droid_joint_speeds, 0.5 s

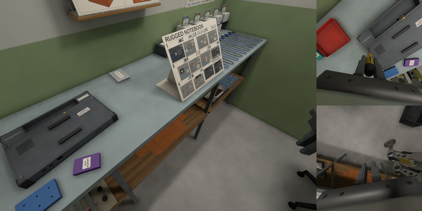R joints 79 102 -81 130 -89 87 -44, 270 -400 977, 0 0 -100, -95 31 0, 13. L joints 46 95 -41 102 -86 93 6, 340 497 1017, 1 1 -100, -5 -100 -1, 21. Torso joints 433. Base. Camera 120 -2 1306, 69 -2 -72, -3 -100 0

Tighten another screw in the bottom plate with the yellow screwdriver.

[0.00, 0.00, 0.00, 0.00, 0.00, 0.00, 0.00, 0.88, -0.04, 0.02, 0.02, 0.01, 0.02, -0.02, -2.03, 1.00, 0.000, 0.000, 0.000, 0.000]
